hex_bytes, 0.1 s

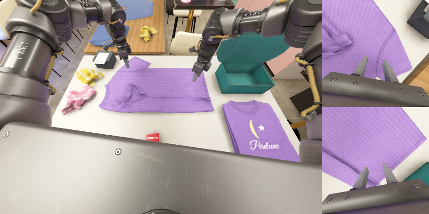R 215 488 463, 0 100 -1, 63 1 78, 41. L -218 486 579, 0 100 0, -22 0 98, 43. Base. Head 8 62. Camera 581, 0 88 47, 100 0 0

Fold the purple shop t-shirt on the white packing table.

82480180780280172EA0081C82080A8018007E49C2800800800800800
